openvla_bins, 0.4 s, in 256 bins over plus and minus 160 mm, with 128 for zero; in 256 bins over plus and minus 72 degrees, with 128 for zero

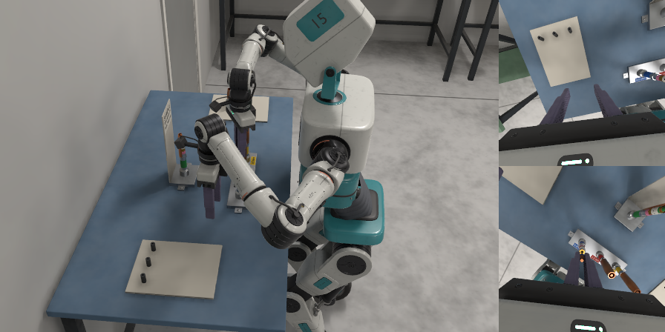R -29 -45 1610, -1 78 62, -38 -58 72, 11. L -100 110 1407, -1 78 62, 18 -61 77, 61. Base. Camera 2008, 1 -78 -62

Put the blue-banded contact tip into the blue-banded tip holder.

128 141 139 128 128 128 0 128 128 128 128 128 128 121 128 128 128
